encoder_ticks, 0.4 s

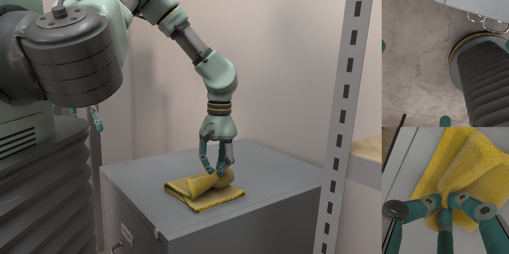R joints 117 -11 140 110 60 49 41, 442 -348 77, -1 0 -100, 68 74 -1, 4, tips 0 -12 146, 8 4 148, -8 4 148. L joints 99 24 -97 103 -115 102 -44, 475 76 160, 0 0 -100, 0 -100 0, 142, tips 0 82 147, 71 -41 147, -71 -41 147. Torso joints 259. Camera -316 -441 394, 94 20 -26, 21 -98 1
3376,1921,3644,3301,2728,2602,2514,4,0,-12,146,8,4,148,-8,4,148,3169,2326,939,3220,738,3207,1549,142,0,82,147,71,-41,147,-71,-41,147,259

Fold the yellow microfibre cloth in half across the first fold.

3363,1926,3649,3297,2745,2592,2507,47,0,20,123,-33,-19,106,31,-18,106,3169,2326,939,3220,738,3207,1549,142,0,82,147,71,-41,147,-71,-41,147,259
